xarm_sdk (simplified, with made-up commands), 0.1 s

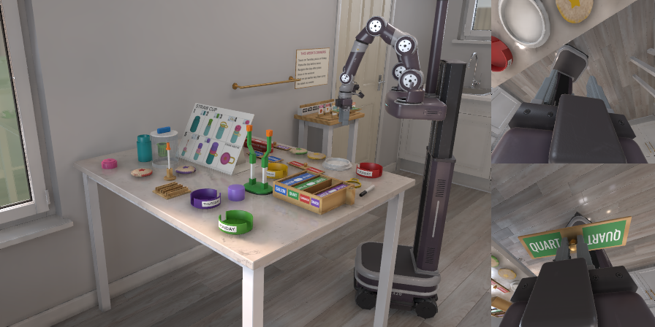R 358 -303 1066, 1 1 -100, -69 -72 -1, 17. L 361 126 1070, 0 0 -100, 31 -95 0, 58. Base. Camera 325 2337 1555, 23 -92 -32, -97 -24 0
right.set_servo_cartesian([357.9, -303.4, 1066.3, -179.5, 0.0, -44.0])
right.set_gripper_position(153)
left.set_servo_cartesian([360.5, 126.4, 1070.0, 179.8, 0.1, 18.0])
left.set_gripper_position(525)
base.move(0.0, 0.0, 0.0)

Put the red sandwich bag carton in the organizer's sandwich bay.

right.set_servo_cartesian([355.2, -302.0, 1067.9, -179.4, -0.1, -44.0])
right.set_gripper_position(99)
left.set_servo_cartesian([357.9, 127.8, 1070.7, 179.7, -0.1, 18.0])
base.move(42.9, -6.4, 1.3)
